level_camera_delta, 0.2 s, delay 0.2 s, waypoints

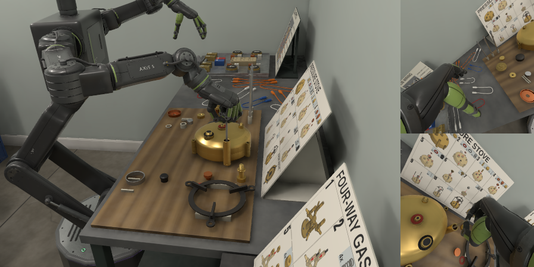R 55 444 896, 6 100 -1, 98 -7 -20, 0, tips 19 36 106, 19 52 108, 7 45 63, -10 43 56, -22 42 51. L -62 299 1434, 0 100 0, -98 0 19, 96, tips 15 12 123, 21 -106 124, 4 -106 125, -13 -107 122, -28 -104 102. Base. Camera 601, -3 46 89, 100 5 0

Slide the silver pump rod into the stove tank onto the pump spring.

R500510500t501504498i501496498m500500500r500500500l501500500 L500500500500499500500 B501500500
